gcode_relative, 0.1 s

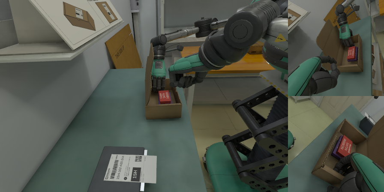R 530 -102 820, 4 -10 -99, 0 100 -10, 31, tips 15 24 125, 21 70 126, 4 70 125, -12 70 122, -27 73 109. L 459 201 974, 4 -8 -100, -60 80 -9, 0, tips 33 -79 95, 29 -110 121, 5 -40 65, -10 -38 59, -22 -38 56. Base. Camera 534 565 1201, 10 -84 -54, -99 -8 -7

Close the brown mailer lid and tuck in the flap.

T1 G91 G1 X0.5 Y-0.1 Z1.6 A0.0 B1.7 C0.0 S40.1
